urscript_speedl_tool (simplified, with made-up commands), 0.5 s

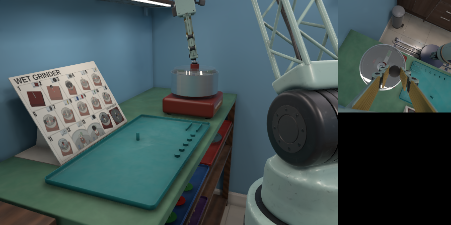R 110 114 1231, 19 98 -4, -9 -2 -100, 40. Base. Camera 408, 0 31 95, 100 0 0

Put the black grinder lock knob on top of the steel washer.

speedl(in_tool([0.019, -0.091, -0.018, 0.02, 0.01, -0.09]), a=5)
rq_move(211)
set_base([0.000, 0.000, 0.000])
